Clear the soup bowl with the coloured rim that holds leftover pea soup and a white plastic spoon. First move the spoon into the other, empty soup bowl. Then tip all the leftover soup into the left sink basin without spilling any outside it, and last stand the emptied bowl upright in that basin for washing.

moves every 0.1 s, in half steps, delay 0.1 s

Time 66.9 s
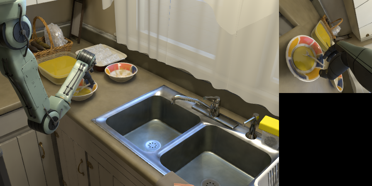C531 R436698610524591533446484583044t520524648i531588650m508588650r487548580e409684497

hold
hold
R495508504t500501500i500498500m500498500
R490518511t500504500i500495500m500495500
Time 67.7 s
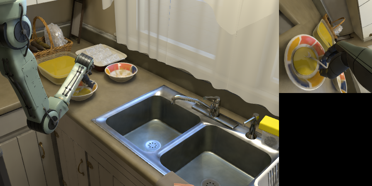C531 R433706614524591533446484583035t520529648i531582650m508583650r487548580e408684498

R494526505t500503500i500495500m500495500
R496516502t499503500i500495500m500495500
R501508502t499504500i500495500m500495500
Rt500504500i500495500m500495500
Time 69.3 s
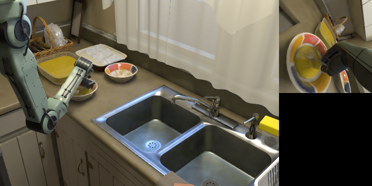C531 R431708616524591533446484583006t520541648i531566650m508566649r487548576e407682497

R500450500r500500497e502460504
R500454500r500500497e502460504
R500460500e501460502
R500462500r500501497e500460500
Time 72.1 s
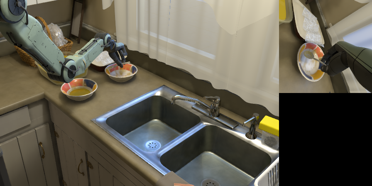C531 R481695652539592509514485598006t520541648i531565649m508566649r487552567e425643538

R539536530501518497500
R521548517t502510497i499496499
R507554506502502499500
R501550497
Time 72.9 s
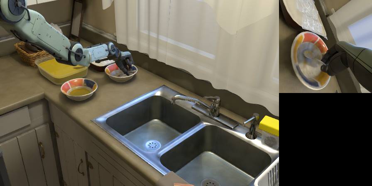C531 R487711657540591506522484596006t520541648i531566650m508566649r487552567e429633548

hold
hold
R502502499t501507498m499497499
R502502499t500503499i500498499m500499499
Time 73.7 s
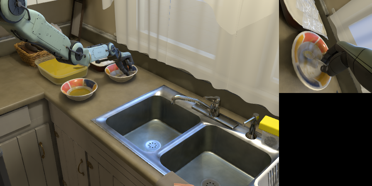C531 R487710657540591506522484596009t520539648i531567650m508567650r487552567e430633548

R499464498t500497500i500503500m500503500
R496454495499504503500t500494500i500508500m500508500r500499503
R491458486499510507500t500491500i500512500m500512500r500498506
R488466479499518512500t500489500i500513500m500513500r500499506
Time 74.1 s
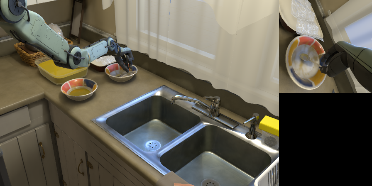C531 R486702655538592504527485595021t520534648i531574650m508575649r487551570e427637544

R485482472497524517500t500489500i500513500m500513500r500499507
R483492468496528520500t500491500i500509500m500509500r500499506
R481496465496530520500t500496500r500498505
R479496466496532520500t500499500r500499503
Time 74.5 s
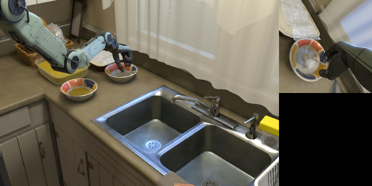C531 R482699648525597496547492588045t520523648i531587650m508587649r487549578e425640541

R479496466497532521500t500501500r500499502
R480498463497530521500
R482498462496530520500
R482498462496530520500
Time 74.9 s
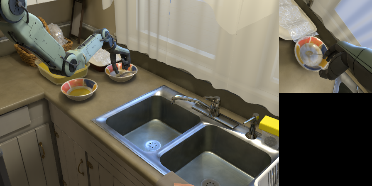C531 R476698639507599490568502574045t520524648i531588650m508588649r487548580e424642539

R480498463497530521500
R480498463497530521500
R480498463497532521500
R482498462497530521500
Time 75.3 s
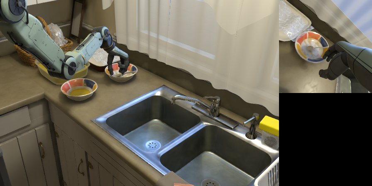C531 R471698631489599490582515556045t520524648i531588650m508588649r487548580e423644537

R482498462497530521500
R482500462494530520500
R480500463494530520500
R480498463497530521500
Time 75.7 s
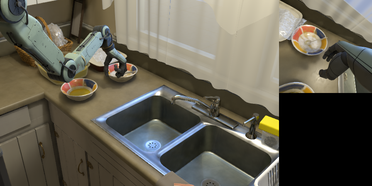C531 R466698623473596492588528538045t520524648i531588650m508588649r487548580e423646534

R481500460497530521500
R481500460497530521500
R481500460497530521500
R481498460497530521500
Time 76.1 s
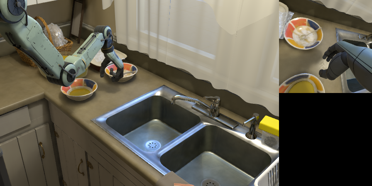C531 R461697614455589500589545513045t520524648i531588650m508588649r487548580e424649529

R480500458497530521500
R479500461497530521500
R479502461497530521500
R479502461497528521500
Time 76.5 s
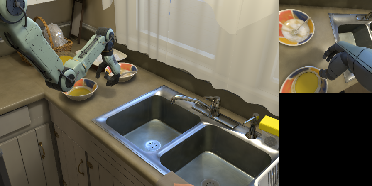C531 R455697605442581511581558492045t520524648i531588650m508588649r487548580e423652523

R480508467497524517500
R482514475498518514500
R484518485498510510500
R489516496498504505500
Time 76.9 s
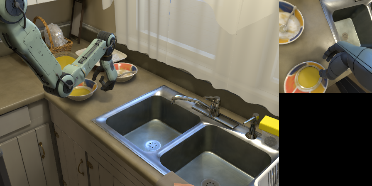C531 R451699600436575519572567480045t520524648i531588650m508588649r487548580e422655518

R496508500
R500502500500500500500
R500500500
hold
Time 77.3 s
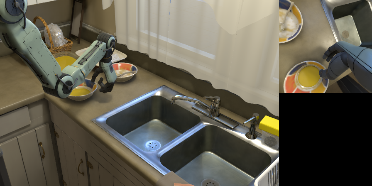C531 R450700600436574519571567479045t520524648i531588650m508588649r487548580e422655518

hold
R495510503t500503500i500496500m500497500
R489524505t500504500i500495500m500496500
R484536508t500504500i500495500m500496500
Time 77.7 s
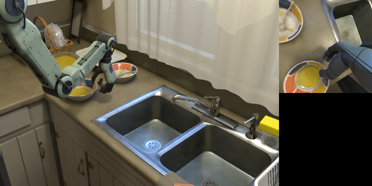C531 R449703600436574519571567479040t520526648i531585650m508586649r487548580e421655518

R478544510t500504500i500495500m500496500
R474542510t500503500i500495500m500496500
R476534509t500503500i500495500m500496500
R481522507t500503500i500495500m500496500
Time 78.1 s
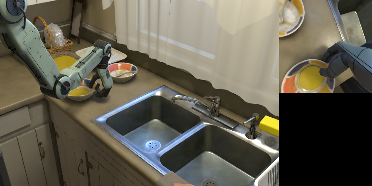C531 R444712603435574518571567479031t520530648i531579650m508581649r487548580e419656518

R488514503t499504500i500495500m500496500
R494506501i500494500m500496500
Rt500504500i500494500m500496500
R500500500t500504500i500494500m500496500
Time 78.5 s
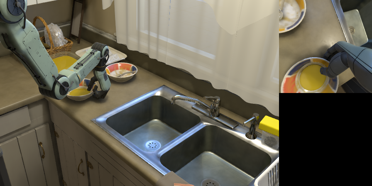C531 R442713603436574519571567479021t519534648i531572650m508576650r487548580e418656517

Rt500504500i500494500m500496500
Rt500504500i500494500m500496500
Rt500504500i500494499m500496500
Rt500504500i499499499m500495500
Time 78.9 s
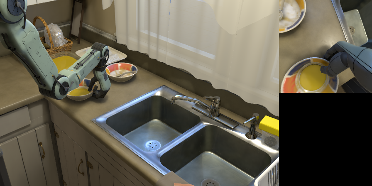C531 R442714603436574519571567479011t520539648i532566651m508571650r487548580e418656517

Rt500504500m500495500
Rt500504500m500495500
Rt500504500m500495500
Rt500504500m499500500
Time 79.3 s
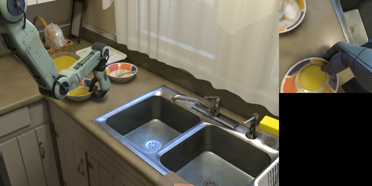C531 R442714603436574519571567479004t520543649i531567650m508566650r487548580e418656517

Rt500504500m500501500
Rt500504500i500501500
R500498500t500505498i500498499m500496498
R500496500t501515494i499493497m499490496r500501497
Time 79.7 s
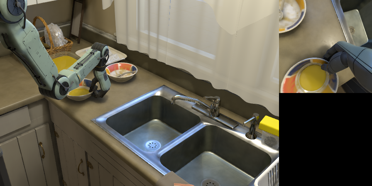C531 R442713603436574519571567479001t520546649i531567650m508567650r487548580e418656517

R502492499501500502500t503524490i498488496m499486494r500500496
R502482499502500504500m499487494
R502474499503500505500t503525489i497489496m499486493r500500497
R502470499502500508500t503527488i497489495m498485492r500500497
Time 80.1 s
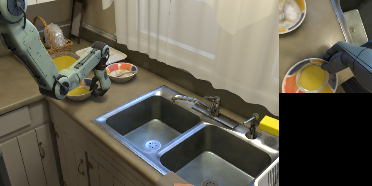C531 R442710603434573519570568480000t520547648i530565649m509566650r487548576e419656517

R502470499502500508500r500500497
R504476498r500500497
R503484501503500505500t503527488r500501497
hold
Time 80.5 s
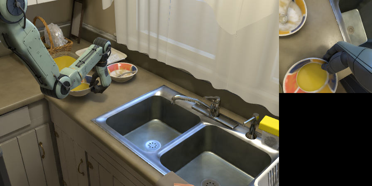C531 R442706603432571520568571480000t520547648i530565649m507566650r487549572e420655518

R500496500r500501497
hold
R501496497502500504500
R501498497t502526488r500501498
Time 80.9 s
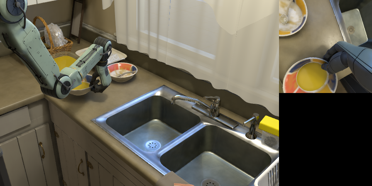C531 R442705603432570520567571480000t520548648i530565649m507566650r487550569e420655518

hold
hold
R507496492
R516496483500502504500
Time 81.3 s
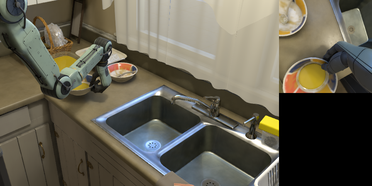C531 R443705602431570520567572480000t520547648i530565649m507566650r487551567e420655517

R533496471500504504500
R547496458501506502500
R558496444501506502500
R567498435501508502500
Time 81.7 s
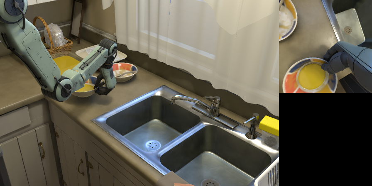C531 R453705594432570523566572477000t520547648i530565649m507566650r487551567e422657513

R572498433501508502500
R574496432501508502500
R573496430501508502500
R571498431499508503500
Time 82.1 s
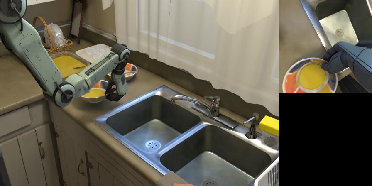C531 R467705581433569527564572474000t520548648i530565649m507566650r487551567e425657508

R572498433499508503500
R574498432501508502500
R574498432501508502500
R571498431500508500500t501526489m500485492r500501500
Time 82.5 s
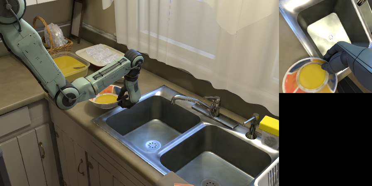C531 R483705565435569531562572470000t520548648i530565649m507566650r487551567e430657503

R571498431500508500500
R572498433500508500500
R572496433497508499500
R572496433496508495500
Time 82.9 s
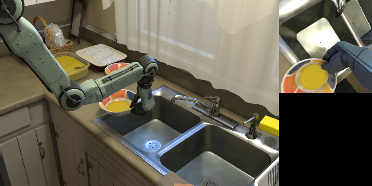C531 R502705548438570535561571465000t520547648i530564649m509566650r487552567e440655499

R572496433495508494500
R570496434494510492500
R569498434494508492500
R567504435494508492500
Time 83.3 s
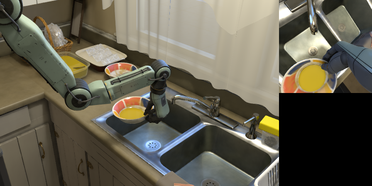C531 R518705533445575536562566458000t520547648i530564649m509566650r487552567e447652495

R560504445496508491500
R548504455496506491500
R532502469
R518500483498502496500
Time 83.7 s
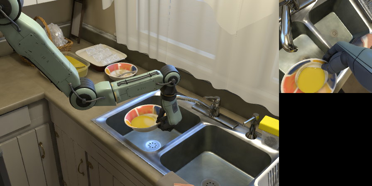C531 R529707523451580535564560453000t519547648i530564649m509566650r487552567e451650493

R508498494499502498500i499490496m497483491
hold
hold
hold
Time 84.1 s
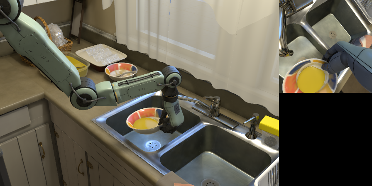C531 R530707522453581535565559452000t518547648i531564648m507565650r487552567e452650493

hold
R498498501499500498500
R496498502495500494500
R492502506489500485500
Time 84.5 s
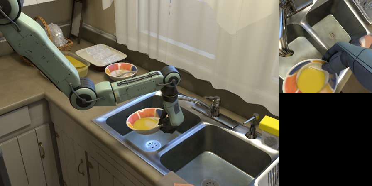C531 R530707522455583533567555450000t518547648i531564648m506565650r487552567e450651493

R488504508486500480500
R485502509483500477500
R481498511481500474500
R480496514481500474500
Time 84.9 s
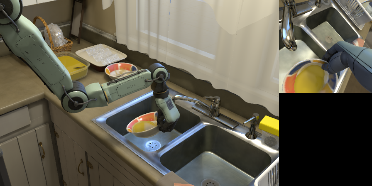C531 R528708524473594520576534444000t518547648i531563648m506565650r487552567e439656495

R480492514483500477500
R482486513485500478500
R480484514486500480500t504527488
R481480516484500481500
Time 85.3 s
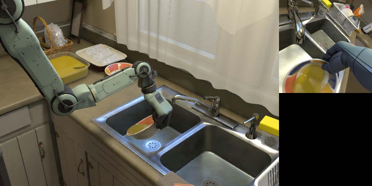C531 R525706526491599507580511441000t518547648i531563648m506565650r487552567e428659496

R479476517483500479500
R476476516485500478500
R476476516486500480500
R476478516484500481500
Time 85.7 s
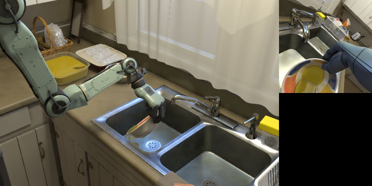C531 R521702529507600495580492441000t519547648i531563648m506565650r487552567e422661496

R477478517483500479500
R474478519483500477500
R470476521482500475500
R469476523481500474500
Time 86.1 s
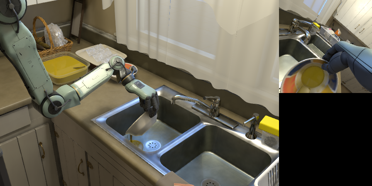C531 R516696533527594480576466444000t519547648i531563648m506564649r487552567e415662496

R467476524480500472500
R469478523478500473500
R470482521478500473500
R470486521480500472500
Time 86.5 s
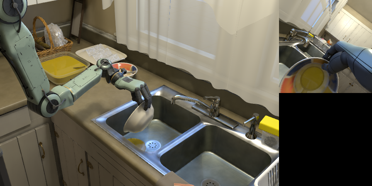C531 R510692537545583467567444451000t519548648i531564649m506563649r487552567e412662497

R472488520480500472500
R472490520478500473500
R473492522478500473500
R474492521481500474500t503525489i497490496
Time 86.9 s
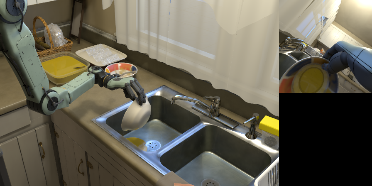C531 R504688542563562453550421464000t519548648i531564649m506563649r487552567e411662501

R475492518482500475500
R482494513487500482500
R488498508493500490500
R495498503
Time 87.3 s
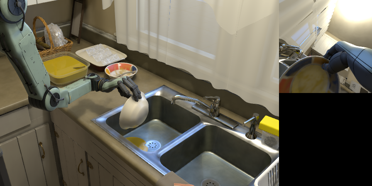C531 R500686545571547448537411472000t519548647i530564649m506563649r487552567e411661505

R497498499499500498500
hold
Ri498488495
hold
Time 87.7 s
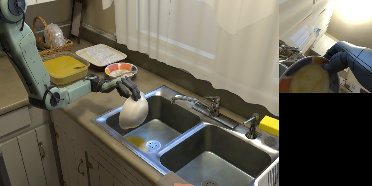C531 R500686544572546448537411473000t519548647i530564649m506563649r487552567e411661505

hold
hold
hold
hold
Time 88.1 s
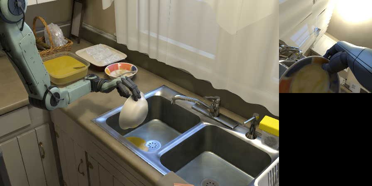C531 R500686544572546448537411473000t519548647i531564649m506563649r487552567e411661505

R500498500497500499500
hold
hold
hold
